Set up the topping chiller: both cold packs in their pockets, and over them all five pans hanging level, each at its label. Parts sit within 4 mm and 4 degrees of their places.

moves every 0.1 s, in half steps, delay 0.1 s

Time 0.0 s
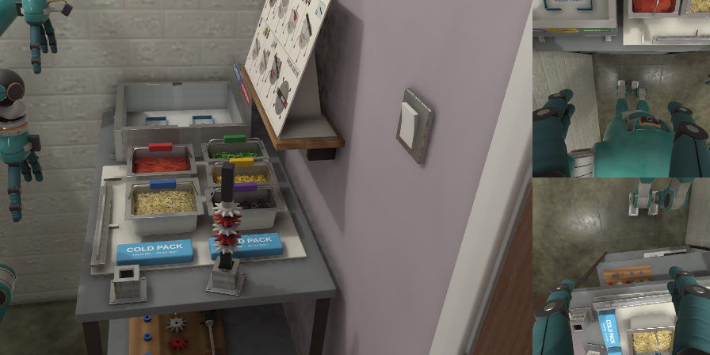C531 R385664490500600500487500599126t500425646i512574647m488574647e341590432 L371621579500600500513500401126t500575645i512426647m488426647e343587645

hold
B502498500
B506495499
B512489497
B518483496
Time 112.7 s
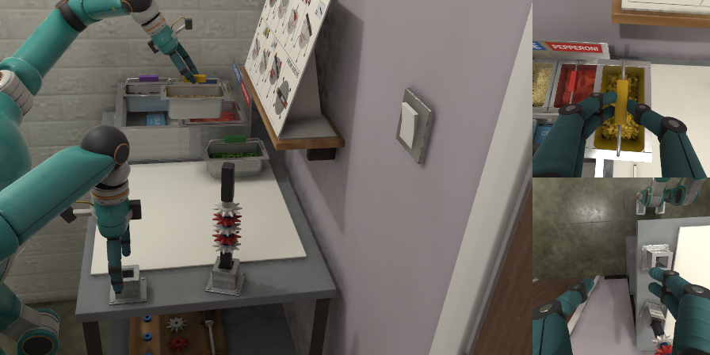C531 R445664436500600500481500598077t500453646i512546647m488546647e404618374 L458632594554584509517499401010t500514644i512487646m488487646e368610634

L432500580
L432502580
L433504582
L433510582
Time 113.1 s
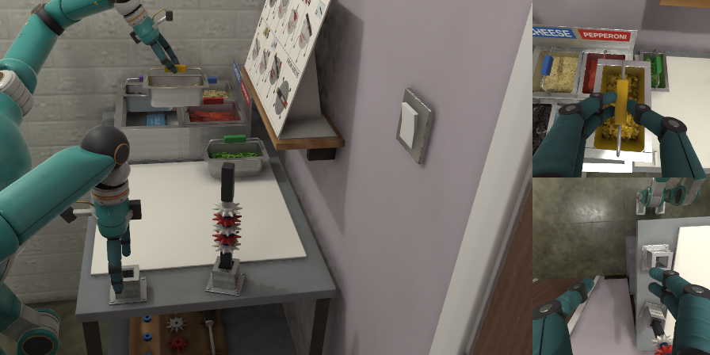C531 R446664436500600500481500598077t500453646i512546647m488546647e404618374 L445633610554584509518500402010t500514644i512487646m488487646e353615637

L432516580500498500500e417540504
L434522579
L441526574
L450526561
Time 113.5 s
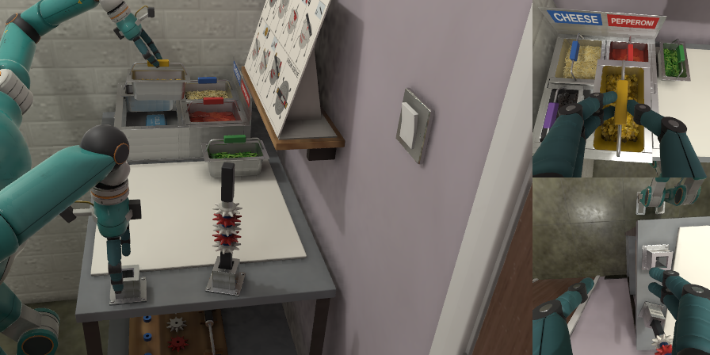C531 R445664436500600500481500598077t500453646i512546647m488546647e404618374 L429637629554584510519500402010t500514644i512487646m488487646e331625637

L463522545
L477514527
L487508515
L495502504
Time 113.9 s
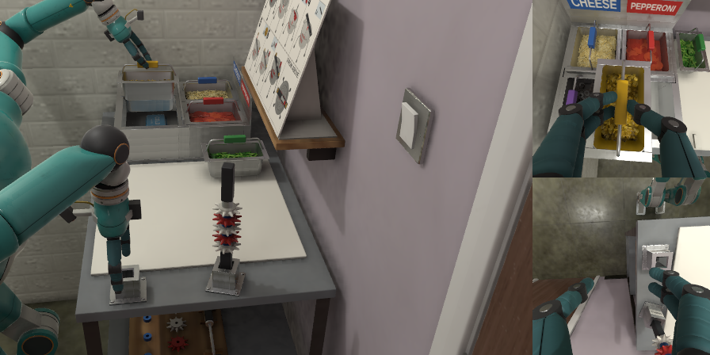C531 R445664436500600500481500598077t500453646i512546647m488546647e404618374 L422641638554584510519500402010t500514644i512487646m488487646e324628636

L498500501
hold
hold
hold
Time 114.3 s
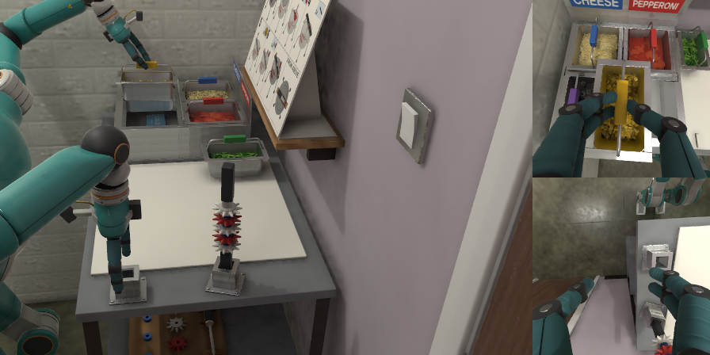C531 R445664436500600500481500598077t500453646i512546647m488546647e404618374 L421642639553584510519500402010t500514644i512487646m488487646e324629635

L500514500
L502532499502498499500
L499548498
L498556496502498499500
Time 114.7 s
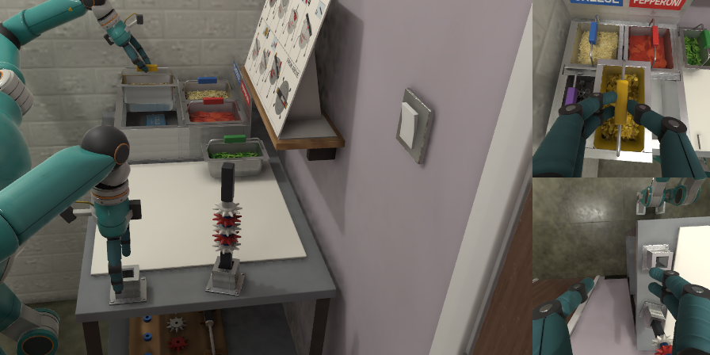C531 R445664436500600500481500598077t500453646i512546647m488546647e404618374 L422645639553584511519501402010t500514644i512487646m488487646e322629635

L499558498503498501500e482514495
L499552498
L500540500
L500528500
